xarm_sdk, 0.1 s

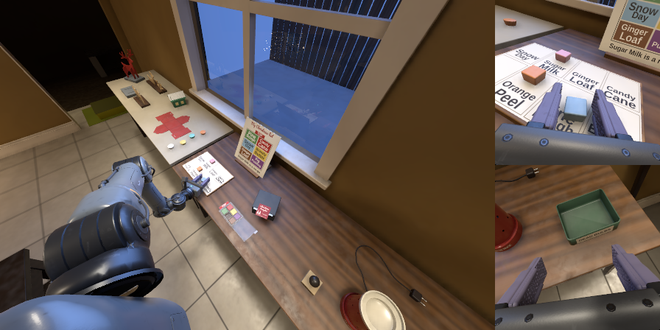R 371 -400 137, 71 -1 -71, -1 -100 0, 94. L 267 677 35, 81 53 -26, 55 -84 0, 44. Base. Head 59 51. Camera 199 66 838, 33 55 -77, 86 -51 0
right.set_servo_cartesian([371.1, -400.0, 136.8, 179.8, -44.9, -0.6])
right.set_gripper_position(850)
left.set_servo_cartesian([267.2, 677.0, 34.8, 179.9, -75.1, 33.2])
left.set_gripper_position(398)
base.move(0.0, 0.0, 0.0)
head.move(59.1, 50.5)

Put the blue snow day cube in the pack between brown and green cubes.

right.set_servo_cartesian([371.2, -400.1, 136.9, 179.8, -44.9, -0.6])
left.set_servo_cartesian([267.4, 677.2, 35.5, 179.3, -72.4, 33.8])
